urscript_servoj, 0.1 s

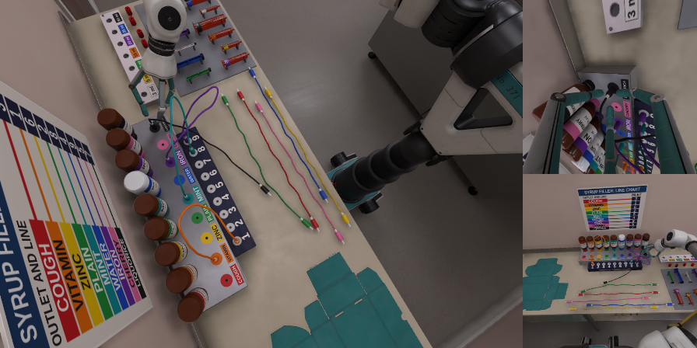R joints 80 68 -86 68 -76 53 29, 696 -465 107, 49 21 -84, -73 62 -27, 30, tips 0 -21 200, 18 11 200, -20 12 199. Torso joints 393. Base. Camera 624 -16 784, -18 -20 -96, -88 48 7
servoj([1.3896, 1.1940, -1.5050, 1.1831, -1.3196, 0.9194, 0.5103])
rq_move(211)
set_thumb([0.000, -0.021, 0.200])
set_index([0.018, 0.011, 0.200])
set_middle([-0.020, 0.012, 0.199])
set_torso([0.393])
set_base([0.000, 0.000, 0.0000])

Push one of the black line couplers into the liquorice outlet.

servoj([1.4299, 1.3310, -1.4808, 1.3296, -1.3345, 0.9834, 0.5419])
set_thumb([0.000, -0.020, 0.199])
set_index([0.017, 0.011, 0.200])
set_middle([-0.021, 0.011, 0.199])
set_base([0.000, 0.000, 0.0001])
